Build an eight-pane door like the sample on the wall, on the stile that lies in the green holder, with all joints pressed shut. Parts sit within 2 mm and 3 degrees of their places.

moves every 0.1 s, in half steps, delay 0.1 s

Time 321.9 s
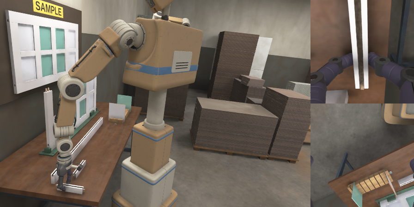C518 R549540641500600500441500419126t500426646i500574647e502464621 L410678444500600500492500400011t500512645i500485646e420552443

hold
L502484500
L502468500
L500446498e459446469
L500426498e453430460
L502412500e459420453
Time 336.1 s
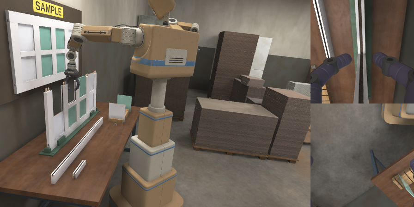C518 R580540702500600500425500434126t500426646i500574647e530464692 L358596598500600500400500507028t500522646i500478646e387501559

L504404498
L508410498498502498500
L520432502498506498500t500496500i500505500
L538468503498510500500
L560504505500514500500t500496500i500505500e500494492
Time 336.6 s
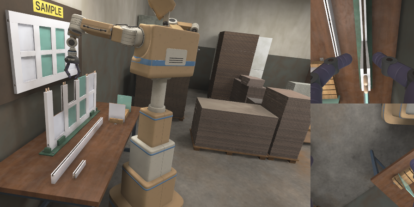C518 R580540702500600500425500434126t500426646i500574647e529464692 L360576598501600500400501510024t500521646i500480647e387489555

L580536507500520498500t500497499i500505498
L592552509500524498500t500488496i500518493
L590554511500524498500t500496499i500506498
L574544509500520498500t500490496i500515494
L552530505500514498500t500506503i500491504
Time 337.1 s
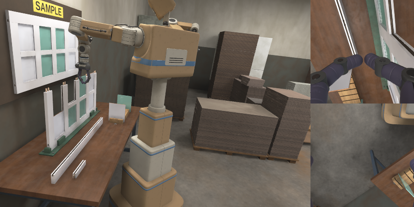C518 R580540702500600500425500434126t500426646i500574647e529464692 L381586600501600499404501528002t500511644i500493643e386492553

L528514502
L512504498502504500500
L504498498t500502501
L502496498500500500500
hold
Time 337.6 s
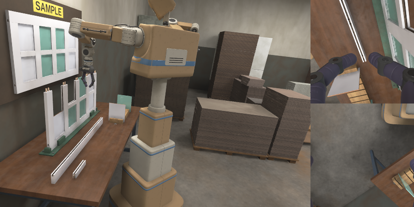C518 R580540702500600500425500434126t500426646i500574647e529464692 L386590601501600500406501533015t500516646i500485646e386495554

hold
B502498498
B508493492
B517486483
B525479475
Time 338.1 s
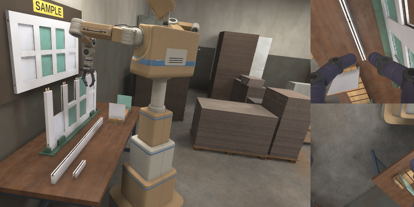C518 R582539702500600500424500436126t500426646i500574647e530464694 L386590605501600500406501534015t500516646i500485646e386495557

B532473469
B535469465
B537467463
B536469464
B531473468
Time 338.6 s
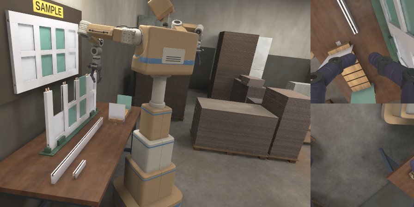C518 R596540718500600500416500445126t500426646i500574647e543464713 L389590644501600499411501545015t500516646i500484646e384495593

B525478474
B518485482
B509493491
B506496495
B511494491
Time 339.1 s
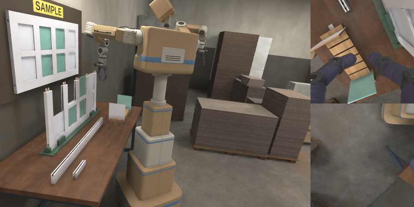C518 R605540725500600500413500451126t500426646i500574647e553464725 L394589665501600499414501551015t500516646i500484646e384494618

B519489483
B526485476
B532481471
B536479468
B538478466
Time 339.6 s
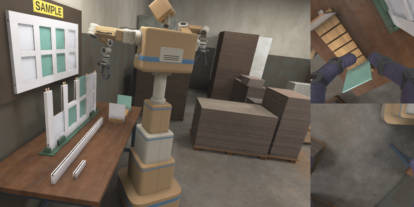C518 R612540732500600500409500458126t500426646i500574647e560464735 L397590689501600499418501558015t500516646i500484646e385495640

B537479467
B534481470
B530483474
B522487480
B514492487
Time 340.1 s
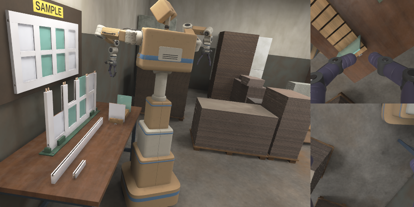C518 R624540741500600500405500468126t500426646i500574647e572464750 L405590721500600499425501566015t500516646i500484646e388494675

hold
hold
hold
hold
hold
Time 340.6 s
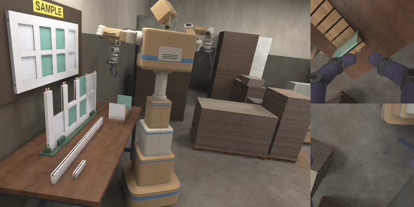C518 R625540741500600500405500469126t500426646i500574647e575464753 L407589725501600499426501567015t500516646i500484646e389494681

hold
hold
hold
hold
hold
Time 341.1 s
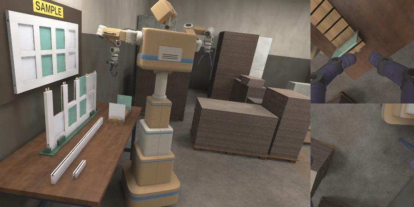C518 R625540742500600500405500469126t500426646i500574647e575464753 L407590725501600499426501567015t500516646i500484646e389495682

L508506494500508500500
L518516492500518500500
L535534489500532500500
L550550489500544500500
L565564493500554500500
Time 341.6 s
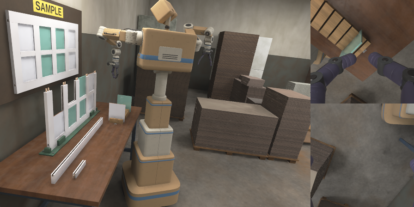C518 R625540742500600500405500469126t500426646i500574647e575464753 L411595724500600499438501578015t500516646i500484646e390496683

L571570497500558500500
L572574501500560500500
L572574501499560498500
L567568499499554498500
L558558498502548499500
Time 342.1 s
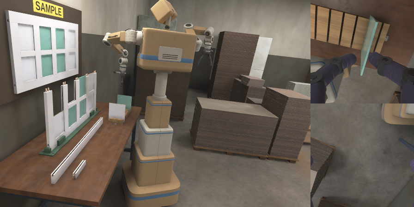C518 R625540742500600500405500469126t500426646i500574647e575464753 L430614724500600497485503599015t500516646i500484646e399508695

L541540499502534499500
L526524499502520499500
L512512497502510499500
hold
hold
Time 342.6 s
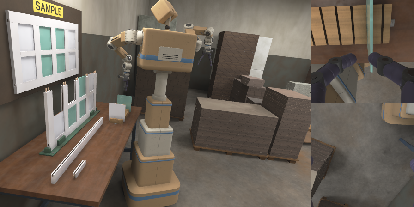C518 R626540742500600500405500469126t500426646i500574647e575464753 L438623724500600498508502600015t500516646i500484646e407515700

L499496498
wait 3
L497496499
hold
L498498496
hold
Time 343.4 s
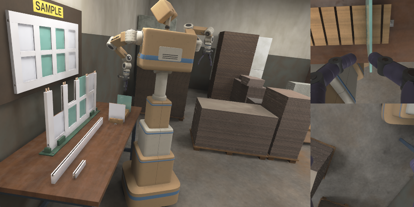C518 R626540742500600500405500469126t500426646i500574647e575464753 L437622725500600498508502600015t500516646i500484646e407515700

L500504500
L502512505
L503528512
L503548516
L502558514500500500500
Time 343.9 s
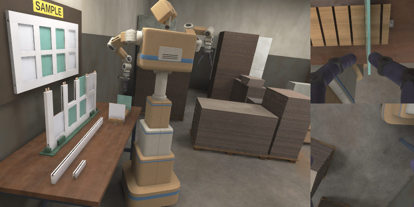C518 R626540742500600500405500469126t500426646i500574647e575464753 L438626726500600498508502600015t500516646i500484646e409517701

L502558505
L502546499501500502500
L500532496
L498518496
L499506498
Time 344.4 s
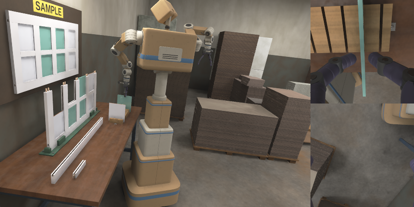C518 R626540742500600500405500469126t500426646i500574647e575464753 L438639728499600497508503600015t500516646i500484646e416527702

hold
hold
Lt500495500i500505500
hold
Lt500494500
Lt500494500i500505500
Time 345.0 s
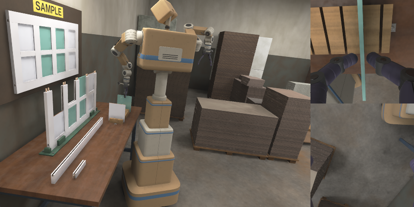C518 R626540742500600500405500469126t500426646i500574647e575464753 L438640728499600497508503600009t500513646i500487647e417528702

Lt500495500i500505500
Lt500495500i500505500
Lt500488494i500517491
Lt500477486i500533478
Lt500469477i500544464
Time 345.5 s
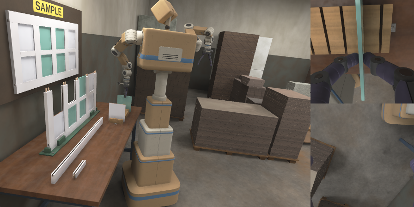C518 R626540742500600500405500469126t500426646i500574647e575464753 L438640728499600497508503600000t500507646i500491647e417528702

Lt500470479i500542467
Lt500470479i500543466
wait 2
L501484497
L501468497
L500444500
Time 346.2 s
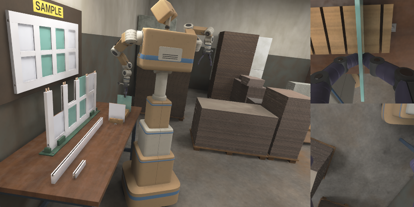C518 R626540742500600500405500469126t500426646i500574647e575464753 L438639728499600497508503600000t500506645i500491646e416527702

L500424500
L498410501
L499408498499500498500
L500406500
L500406500
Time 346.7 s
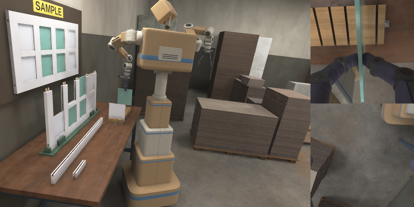C518 R626540742500600500405500469126t500426646i500574647e575464753 L438621729500600498508502600000t500506645i500491646e409515702

L500404500
L500404500
L496410502
L491418504
L486442504
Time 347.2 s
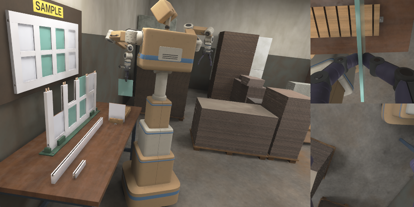C518 R626540742500600500405500469126t500426646i500574647e575464753 L438597729500600498508502600000t500506645i500491646e403500700

L485464505
L488484503
hold
hold
hold
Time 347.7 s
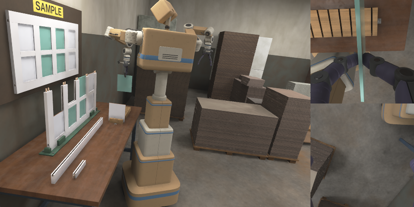C518 R625540742500600500405500469126t500426646i500574647e575464753 L435589731500600497508503600000t500506645i500491646e402494698

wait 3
L500498496
hold
L501498497
hold
hold
B497502502
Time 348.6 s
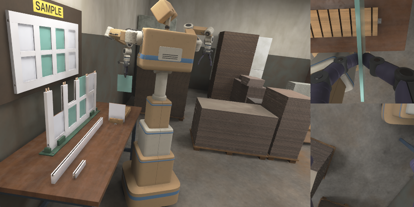C518 R626540742500600500405500469126t500426646i500574647e575464753 L435589731500600497508503600000t500506645i500491646e402495699

B488506507
B476513514
B463519522
Lt500471480i500544465 B454524527
B448527531
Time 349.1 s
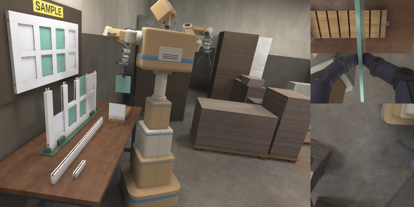C518 R621540737500600499406500466126t500426646i500574647e570464745 L431590718500600497504503600000t500506645i500491646e398495683

B444528533
B448526531
B452525528
B462520522
B475514515
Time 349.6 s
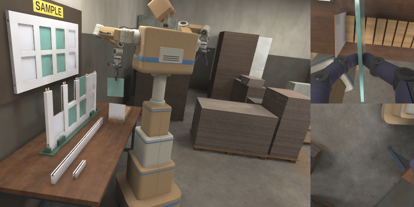C518 R608540716500600500410500456126t500426646i500574647e557464720 L421589677501600498493502600000t500506645i500491646e394495641

B487507508
B492505505
B487510509
B477518515
B468525522
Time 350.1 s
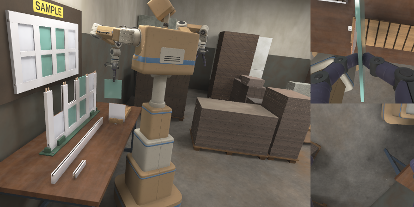C518 R604541712500600499412499452126t500426646i500574647e552464711 L419590665501600497489503599000t500506645i500492646e393495626

B461530527
B456533530
B454534530
B456533529
B461530527
